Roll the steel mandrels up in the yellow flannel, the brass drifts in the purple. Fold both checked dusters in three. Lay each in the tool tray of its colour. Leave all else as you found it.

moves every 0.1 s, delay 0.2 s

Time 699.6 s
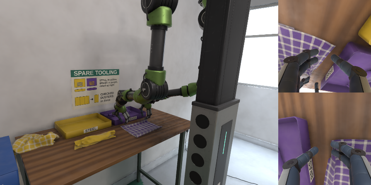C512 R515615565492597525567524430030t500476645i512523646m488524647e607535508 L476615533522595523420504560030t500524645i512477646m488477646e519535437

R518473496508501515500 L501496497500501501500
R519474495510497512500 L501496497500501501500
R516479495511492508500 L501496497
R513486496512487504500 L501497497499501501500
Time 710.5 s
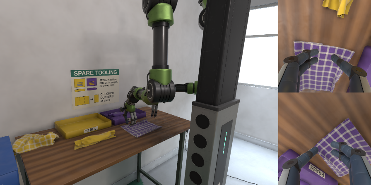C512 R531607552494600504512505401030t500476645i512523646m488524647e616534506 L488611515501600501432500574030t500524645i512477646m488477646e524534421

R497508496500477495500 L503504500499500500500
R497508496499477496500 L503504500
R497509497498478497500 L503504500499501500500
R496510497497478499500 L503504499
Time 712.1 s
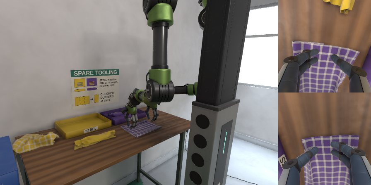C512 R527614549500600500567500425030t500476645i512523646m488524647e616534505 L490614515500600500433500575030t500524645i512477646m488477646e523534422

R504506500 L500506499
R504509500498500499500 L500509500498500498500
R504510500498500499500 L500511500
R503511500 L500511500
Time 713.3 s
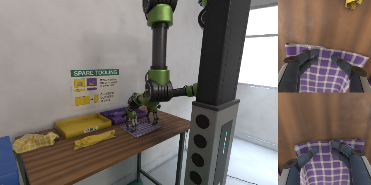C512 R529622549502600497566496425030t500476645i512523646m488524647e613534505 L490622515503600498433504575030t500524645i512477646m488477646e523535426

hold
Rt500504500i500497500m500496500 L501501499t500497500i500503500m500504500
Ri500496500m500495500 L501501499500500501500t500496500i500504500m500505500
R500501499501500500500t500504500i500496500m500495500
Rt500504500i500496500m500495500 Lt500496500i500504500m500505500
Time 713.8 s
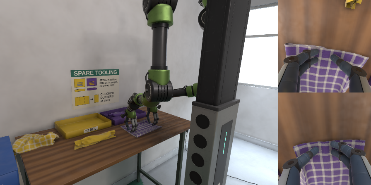C512 R529622549502600497567497425025t500479645i512521646m488521647e613534505 L490622515503600498433503575026t500522645i512479646m488479646e523535426

R500501499501500501500t500504500i500496500m500495500 L501501499501500500500t500496500i500504500m500505500
Rt500504500i500496500m500495500 Li500504500m500505500
R500500499501500501500t500504500i500496500m500495500 L501501500501500501500t500496500i500504500m500505500
Rt500504500i500496500m500495500 Li500504501m500505500
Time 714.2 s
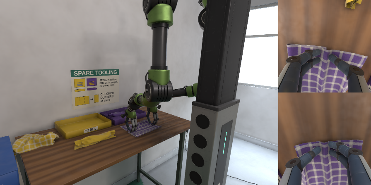C512 R529622549502600498567498425016t500483645i512517646m488516647e614534505 L490622515502600498433502575017t500517645i512483646m488484647e523535425

R500501499501500501500t500505500i500496500m500495500 L501501500501500501500t500496501i500504501m500505500
R500501500t500505500i500496500m500495500 Lt500496500i500504500m500505500
R500501500501500501500t500505500i500496500m500495500 L501501500501500501500t500496500i500505500m500505500
Rt500506500i500496500m500495500 Lt500495500i500505500m500505500
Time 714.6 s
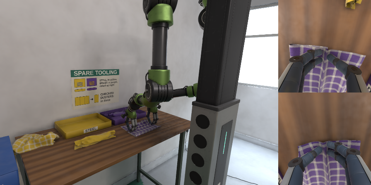C512 R529622549501600499567499425008t500487646i512513646m488512647e614534505 L490622515501600499433501574008t500513645i512487646m488489647e523534425

R501501499t500506500i500496501m500494500 Lm500505500
Rt500507499i500495500 Lt500495500i500505500m500506500
Rt500502499i500494500m500494500 Lt500499499i500505500m500504499
Ri500493499m500493499 Li500506500m500502499
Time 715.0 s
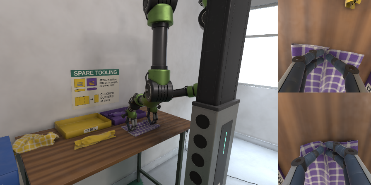C512 R529622549500600500567500425001t500491647i512510647m488508647e614534505 L490622515500600500433500575002t500511646i512491647m488492648e523534425

Ri500493499m500493499 Li500506500
Ri500493499m500498499 Li500504499m500502499
Rt500507497i500495498m500494497 Lt500489495i500507496m500509496
Rt500517492i500489494m500487494 Lt500480490i500513492m500516492
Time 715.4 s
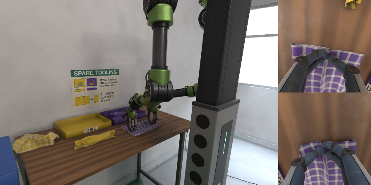C512 R529622549500600500567500425000t500489647i512505648m488505648e614534505 L490622515500600500433500574000t500512646i512496647m488493647e523534424

Rt500525486i500482490m500480490 Lt500474486i500517490m500520490
Rt500526485i500481490m500479489
Ri500482490
Lt500477487
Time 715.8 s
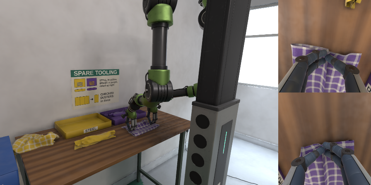C512 R529622549500600500567500425000t500492645i512503646m488504647e614534505 L490622515500600500433500574000t500509644i512497645m488497645e523534425

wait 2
R501500500 L500499499
R501497500 L500497499
R501494500 L500494499
R501491500 L501490500
R501489499 L501488500
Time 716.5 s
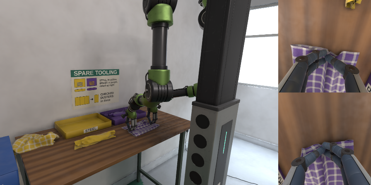C512 R529621549500600500567500425000t500492645i512503646m488504647e615534505 L490622515500600500433500575000t500509644i512497645m488497645e523534424

R501487499 L501488499
R500487499 L501488499
R500487500 L501488499
R500488500 L500488500
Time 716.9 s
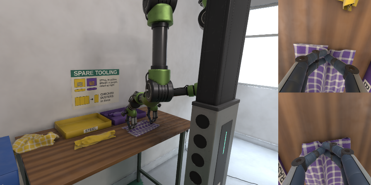C512 R529618549500600500567500425000t500493645i512503646m488504647e616534505 L490618515500600500433500575000t500509644i512497645m488497645e523534423

R500489500 L500489500
R500491500 L500491500
R501494500 L500493500
R500496500 L501496499
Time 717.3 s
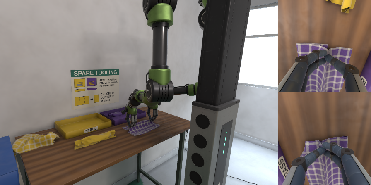C512 R529614549500600500567500425000t500493645i512503646m488504647e617534504 L490614515500600500433500574000t500509644i512497645m488497645e523534422

hold
hold
R501499499
hold
hold
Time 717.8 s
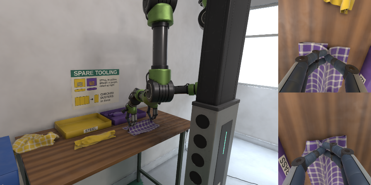C512 R529613549500600500567500425000t500493645i512503646m488504647e617534504 L490614515500600500433500575000t500509644i512497645m488497645e523534422

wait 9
R499502501 L500502500
R498504503 L499504500
R496508505 L498508501
R494510507 L497511502
R494512507 L497513502
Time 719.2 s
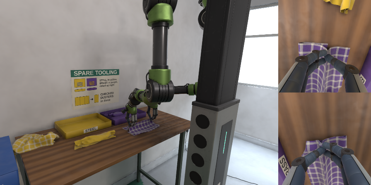C512 R528614550500600500567499425000t500493645i512503646m488504647e616534504 L490614515500600500433500575000t500509644i512497645m488497645e523534422

R494513507 L497513503
R495513507 L497512502
R495511506 L497510502
R497509504 L498508501
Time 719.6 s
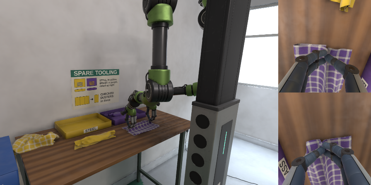C512 R526618552500600500567499425000t500493645i512503646m488504647e612535506 L489618516500600500433501575000t500509644i512497645m488497645e523535425

R499507502 L499507500
R499505501
hold
hold
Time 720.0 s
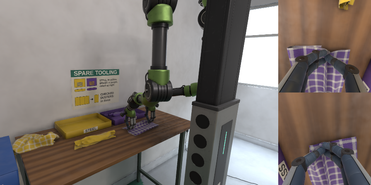C512 R525621554500600500567500425000t500493645i512503646m488503647e610535507 L488621517500600500433500575000t500509644i512498645m488497646e522535426

hold
R500499500t500523486i500484491 L500500500i500516491m500516491
R499500501t500514492i500492495m500489494 L499500501t500487492i500507495m500508495
R498500502t500496499i500509500m500508499 L498500502t500504499i500491500m500491500
R498500503t500483501i500521501m500520500 L497499502t500516501i500480501m500480501
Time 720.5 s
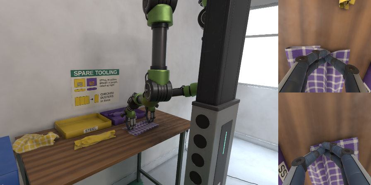C512 R525621554500600500567500425000t500493644i512503645m488504647e609535507 L488621517500600500433500575000t500509644i512496645m488496645e522535427

R498499503t500480501i500522501m500521500 L497499502t500519503i500478502m500478502
R498499502 L498499502t500514502m500484501
R498499502t500494500m500507500 L498499502i500493500m500493500
R498499502i500502500 L498499502t500501500i500498500
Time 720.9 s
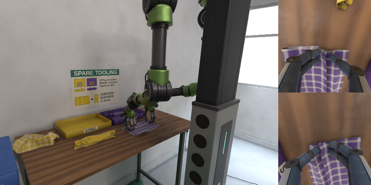C512 R524621555500600500567500425031t500475645i512523646m488523646e608535507 L487622518500600500433501574031t500525646i512477646m488477647e522535428

R498500502 L498499503
R498500502 L498500503
R498500502 L498500503
R498499502 L498500502
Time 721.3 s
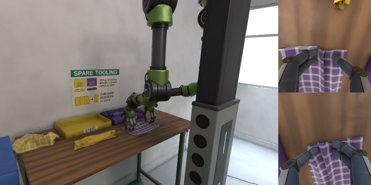C512 R523622556500600500567500425034t500474645i512525646m488525646e607535508 L486621519500600500433500575035t500526646i512475646m488475646e522535429

R499499502
hold
hold
hold
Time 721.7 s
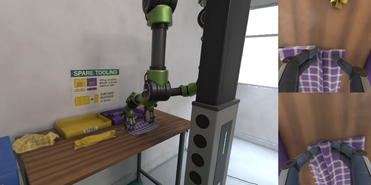C512 R522622557500600500567500425034t500474645i512525646m488525646e607535508 L485622520500600500433500575035t500526646i512475646m488474646e522535430

R498495502501503500500 L498495502500497500500
R496490505500508500500 L495490504500492500500
R496486506498514500500 L495486505500487500500
R499485505495520500500 L497486504499483499500
R502485503494523499500 L501486502499480499500
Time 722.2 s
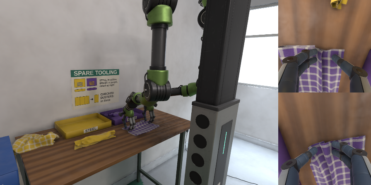C512 R522620558500600500563500423034t500474645i512525646m488525646e606535509 L484620520500600500430501571035t500526646i512475646m488474646e521535431

R504485502493524499500 L503488500499479500500
R504487500493523498500 L504489499499478500500
R505488499493523497500 L504490498499478501500
R505490498493522496500 L505491498499477501500
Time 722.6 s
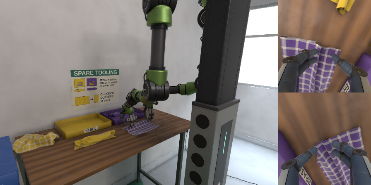C512 R522615559500600493543494410034t500474645i512525646m488525646e604535509 L484616521501600499417502555035t500526646i512475646m488474646e520535432

R506491498493522496500 L505493497499477501500
R506493498494521496500 L506494497500477501500
R506494498494521497500 L506495497501477501500
R506496497495521497500 L506496497501476501500
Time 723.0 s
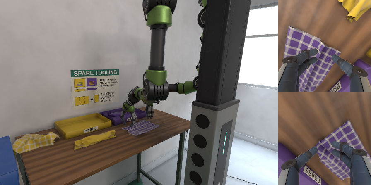C512 R524612558500599485519485403034t500474645i512525646m488525646e601535511 L486613520501600499405501533035t500526646i512475646m488474646e520535434

R505497496495521498500 L506497496501476500500
R505498496496521499500 L506499496501476500500
R505499497496521500500 L506499496501476500500
R505499497495521500500 L506500497501477500500
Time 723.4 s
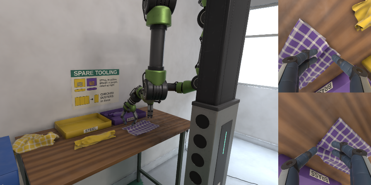C512 R525611557499598480496479402034t500474645i512525646m488525646e600535512 L487612519501600500400501507035t500526646i512475646m488474646e519535436

R505500497495522501500 L506500497501477500500
R505500496495523501500 L506500497501477500500
R506500496495523502500 L507500496501477500500
R506499496494523502500 L507501496501478500500
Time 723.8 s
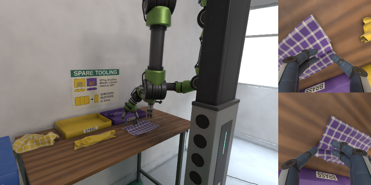C512 R526611556493597476473475407034t500474645i512525646m488525646e599535512 L489612519500600502402501481035t500526646i512475646m488474646e519535438

R506499496494523503500 L507502496500478500500
R505500495494523503500 L507502496499478500500
R506500495494523504500 L507503496499478500500
R505500496495521504500 L507503496498480499500
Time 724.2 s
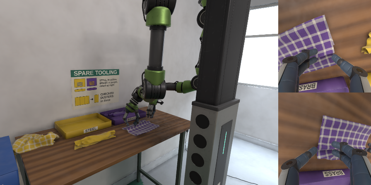C512 R528611555483595473451468419034t500474645i512525646m488525646e601535511 L491613518500600503410501457035t500526646i512475646m488474646e519535441

R505500496495518503500 L506503496498483499500
R504500497496514503500 L504502497498486499500
R503499497497510502500 L503502497499490499500
hold
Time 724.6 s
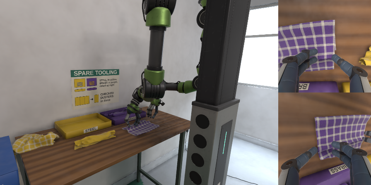C512 R529611554473592472436462434034t500474645i512525646m488525646e603535510 L493614517500600501421500439035t500526646i512475646m488474646e518535444

L501500499500497500500
R501500499500501500500
hold
hold
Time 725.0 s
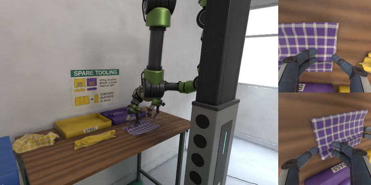C512 R529611554470591473432459439034t500474645i512525646m488525646e603535509 L494615516500600500425500433035t500526646i512475646m488474646e518535445

hold
L500501500500499500500
L500503500500498500500
L499505500500496500500
L498507500500495500500
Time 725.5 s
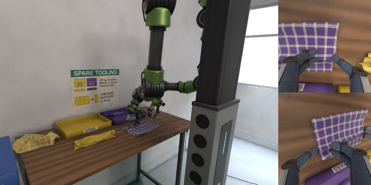C512 R529611554470591473432459439034t500474645i512525646m488525646e603535509 L493615516500600500426500433035t500526646i512475646m488474646e518535446

L498508501500495500500
L498509501500495500500
L499510500
L500510500
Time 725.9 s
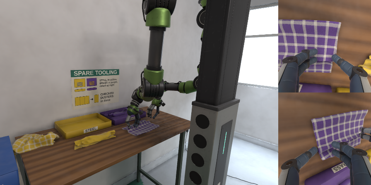C512 R529611554470591473432459439034t500474645i512525646m488525646e603535509 L493617517500600500429500429035t500526646i512475646m488474646e518535448

L500510499
L500509499
L500508499
hold
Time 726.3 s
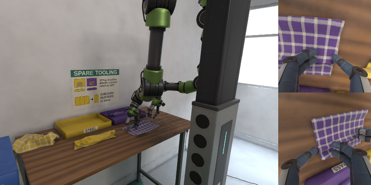C512 R529611554470591473432459439034t500474645i512525646m488525646e603535509 L493621517500600500431500428035t500526646i512475646m488474646e517534450

L501503499
Lm500500501
R500499499
hold
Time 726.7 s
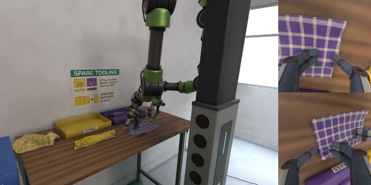C512 R529611554470591473432459439034t500474645i512525646m488525646e603535509 L493622517500600500431500428034t500526646i512475646m488476646e517534450

hold
Lt500495500i500505500m500505500
hold
Lt500495500m500505500
Lt500495500i500505500m500505500
Lt500495500
Lt500495500i500505500m500505500
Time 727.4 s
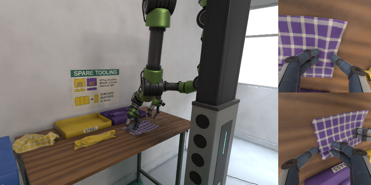C512 R529611554470591473432459439034t500474645i512525646m488525646e603535509 L493622517500600500431500428024t500521646i512480646m488480646e517534450

Lt500494500i500505500
Lt500494500i500505500m500505500
Lt500494500i500505500
Lt500494500i500505500m500504500
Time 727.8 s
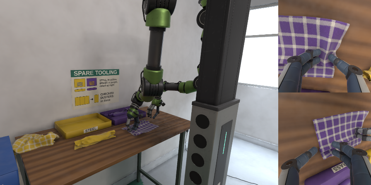C512 R529611554470591473432459439034t500474645i512525646m488525646e603535509 L493622517500600500431500428013t500515646i512485647m488484646e517534450

Lt500494500i500505500m500504500
Lt500494500i500505500m500504501
Lt500494499i500506499m500505500
Lt500493500i500506500m500505500
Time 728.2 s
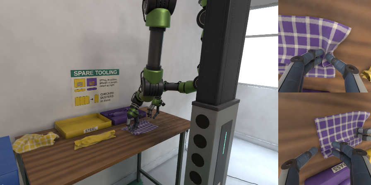C512 R529611554470591473432459439034t500474645i512525646m488525646e603535509 L493622517500600500431500428004t500509646i512489647m488487646e517534450

L500502498t500497499i500507499m500506499
Lt500498499i500502499m500506500
Lm500506499
Lm500506500
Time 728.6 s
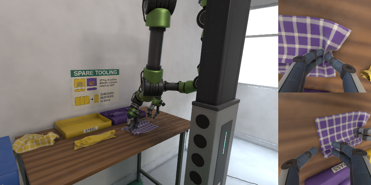C512 R529611554470591473432459439034t500474645i512525646m488525646e603535509 L493622517500600500431500428000t500508647i512490648m488491647e517534450

Lt500491496i500507497m500505497
Lt500482491i500514494m500512494
Lt500474485i500521490m500518490
Lt500473484i500522489m500519490
hold
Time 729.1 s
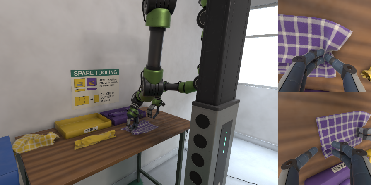C512 R529611554470591473432459439034t500474645i512525646m488525646e603535509 L493622517500600500431500428000t500506646i512491647m488493646e517534450

Lt500474484
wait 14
L500499499502500498500
L500497498504500496500
L500494498507500494500
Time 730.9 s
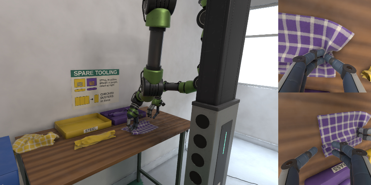C512 R529611554470591473432459439034t500474645i512525646m488525646e603535509 L493622517500600501431501428000t500506646i512492646m488493646e517534450

L500492498509500492500
L500491499511500491500
L500492498511500490500
L500493498511500490500
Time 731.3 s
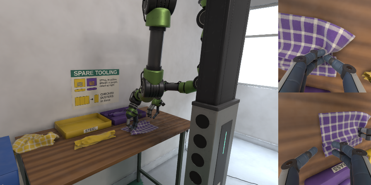C512 R529611554470591473432459439034t500474645i512525646m488525646e603535509 L493620517508599509432512428000t500505645i512493646m488494646e518535445

L499495498511500489500
L499495499512500489500
L499496499512500490500
L500497499511500491500
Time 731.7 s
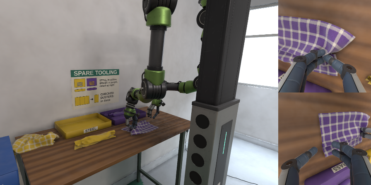C512 R529611554470591473432459439034t500474645i512525646m488525646e603535509 L493618517520596520434529431000t500505645i512493646m488494646e519535439

L500498498509500492500
L500499498507500494500
L500499499506500496500
hold
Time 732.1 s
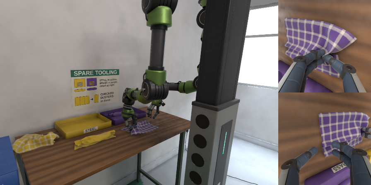C512 R529611554470591473432459439034t500474645i512525646m488525646e603535509 L493617517529591530437542434000t500505645i512493646m488494646e520535435

hold
hold
L501499499500500499500
hold
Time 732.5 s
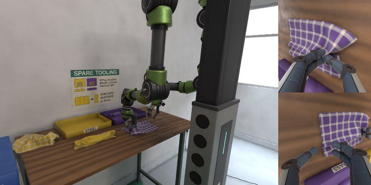C512 R529611554470591473432459439034t500474645i512525646m488525646e603535509 L493617517531589533438545436000t500505645i512493646m488494646e520535434

hold
hold
R499500497501500499500
R497501495503500497500 L500500499501500499500
R494503491504500495500 L500501499502500498500
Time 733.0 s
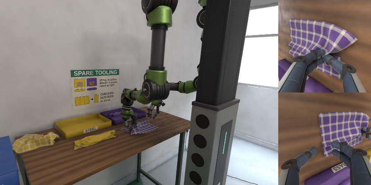C512 R529611554470591473432460439034t500474645i512525646m488525646e603535509 L493617517532589533439546436000t500505645i512493646m488494646e520535434

R491504489506500493500 L500501499503500497500
R490505488507501492500 L500501499504500496500
R490505487508500492500 L500500499504500496500
R491506487508500492500 L500501499504500496500
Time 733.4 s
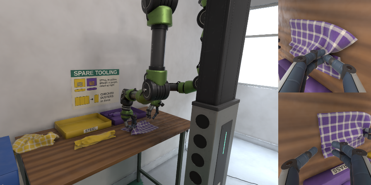C512 R527612551475594477430466437034t500474645i512525646m488525646e601535511 L493617517534587535440548437000t500505645i512493646m488494646e521535434

R491506488508500492500 L500500499504500497500
R491507489508500492500 L500501499504500497500
R492508490508499492500 L501500499504500497500
R492509490508499492500 L501501499505500496500
